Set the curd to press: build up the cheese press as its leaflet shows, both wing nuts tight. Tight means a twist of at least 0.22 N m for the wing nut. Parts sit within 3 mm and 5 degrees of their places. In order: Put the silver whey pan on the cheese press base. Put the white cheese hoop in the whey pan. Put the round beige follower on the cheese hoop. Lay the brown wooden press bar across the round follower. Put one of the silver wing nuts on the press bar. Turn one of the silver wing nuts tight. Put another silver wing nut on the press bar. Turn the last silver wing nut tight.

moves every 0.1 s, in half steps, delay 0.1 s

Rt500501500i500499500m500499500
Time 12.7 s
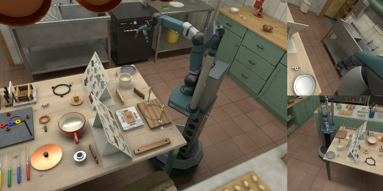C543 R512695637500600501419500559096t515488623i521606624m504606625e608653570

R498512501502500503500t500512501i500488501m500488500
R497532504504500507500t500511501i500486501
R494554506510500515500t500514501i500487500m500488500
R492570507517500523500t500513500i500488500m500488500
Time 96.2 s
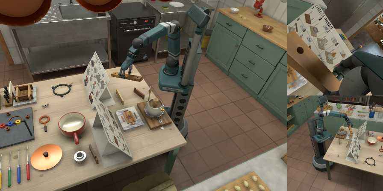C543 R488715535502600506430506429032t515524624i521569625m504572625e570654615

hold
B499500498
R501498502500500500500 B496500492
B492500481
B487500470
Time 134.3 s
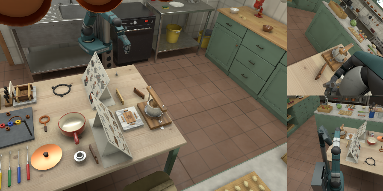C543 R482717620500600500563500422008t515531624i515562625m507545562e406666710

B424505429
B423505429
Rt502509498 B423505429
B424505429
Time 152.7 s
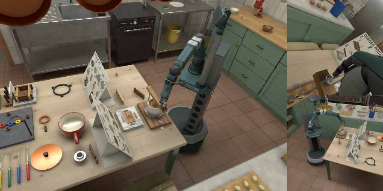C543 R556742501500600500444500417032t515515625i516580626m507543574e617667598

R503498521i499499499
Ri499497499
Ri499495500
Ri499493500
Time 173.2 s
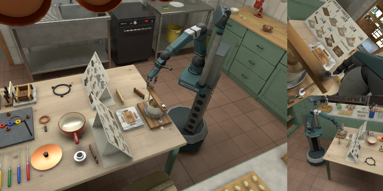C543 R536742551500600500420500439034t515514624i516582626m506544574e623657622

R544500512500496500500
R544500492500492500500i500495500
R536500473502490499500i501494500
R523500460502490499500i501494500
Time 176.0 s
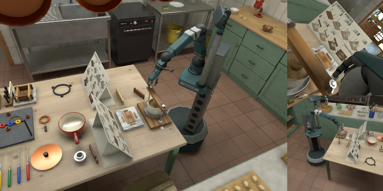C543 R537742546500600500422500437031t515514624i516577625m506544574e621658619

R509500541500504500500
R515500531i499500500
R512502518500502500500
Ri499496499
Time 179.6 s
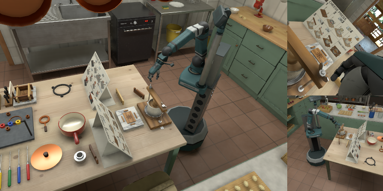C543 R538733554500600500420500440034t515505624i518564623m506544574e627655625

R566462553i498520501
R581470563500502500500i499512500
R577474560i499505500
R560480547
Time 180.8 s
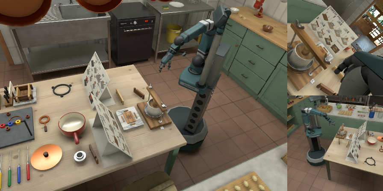C543 R559721571499600500420500441048t515504624i515590626m506544574e651653642

hold
hold
hold
hold
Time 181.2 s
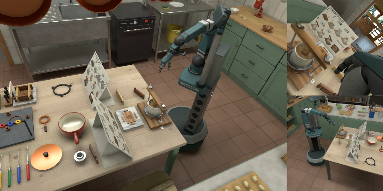C543 R559721571499600500420500441048t515504624i515590626m506544574e651653642

hold
hold
hold
hold
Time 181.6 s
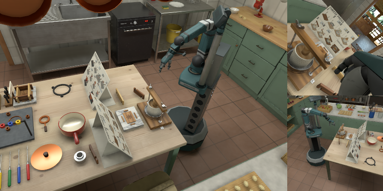C543 R559721571499600500420500441048t515504624i515590626m506544574e651653642

done
